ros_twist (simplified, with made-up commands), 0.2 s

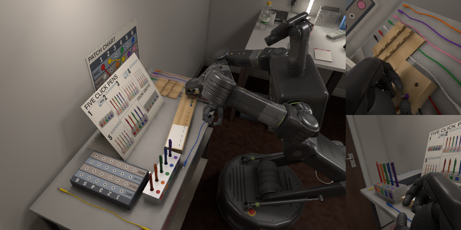R 375 110 855, 3 89 -45, 86 20 47, 4, tips 17 33 106, 18 61 108, 6 43 74, -10 40 66, -21 39 60. L 475 -139 811, 0 0 -100, -90 43 0, 8, tips 17 -30 106, 18 -64 108, 6 -43 74, -10 -40 66, -21 -39 59. Base. Camera 442 915 1695, 10 -71 -70, -99 -14 0

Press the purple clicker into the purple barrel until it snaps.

right_twist: {linear: {x: 0.000, y: 0.000, z: 0.000}, angular: {x: 0.00, y: 0.00, z: 0.00}}
right_gripper: {position: 0.004}
right_thumb: {thumb_x: 0.000, thumb_y: 0.000, thumb_z: 0.000}
right_index: {index_x: 0.000, index_y: 0.000, index_z: 0.000}
right_middle: {middle_x: 0.000, middle_y: 0.000, middle_z: 0.000}
right_ring: {ring_x: 0.000, ring_y: 0.000, ring_z: 0.000}
right_little: {little_x: 0.000, little_y: 0.000, little_z: 0.000}
left_twist: {linear: {x: 0.004, y: 0.000, z: -0.006}, angular: {x: -0.03, y: -0.05, z: -0.04}}
left_gripper: {position: 0.003}
left_thumb: {thumb_x: 0.000, thumb_y: -0.025, thumb_z: 0.000}
left_index: {index_x: 0.006, index_y: 0.024, index_z: 0.000}
left_middle: {middle_x: 0.000, middle_y: 0.000, middle_z: 0.000}
left_ring: {ring_x: 0.000, ring_y: 0.000, ring_z: 0.000}
left_little: {little_x: 0.000, little_y: 0.000, little_z: 0.000}
cmd_vel: {linear: {x: 0.000, y: 0.000}, angular: {z: 0.00}}
